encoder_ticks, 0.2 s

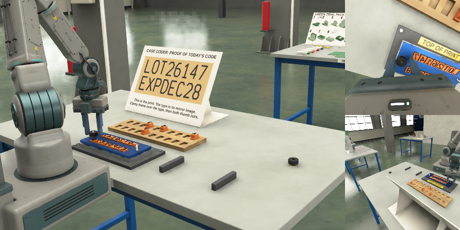R joints -66 27 -46 135 38 31 148, 376 149 53, 1 0 -100, 36 -93 1, 37. Torso joints 541. Base. Camera -598 -919 535, 77 57 -29, 59 -81 -5
1300,2351,1524,3584,2480,2398,3731,37,541,0,0,2048

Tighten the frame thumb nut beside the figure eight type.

1366,2327,1601,3581,2408,2380,3495,37,541,0,0,2048
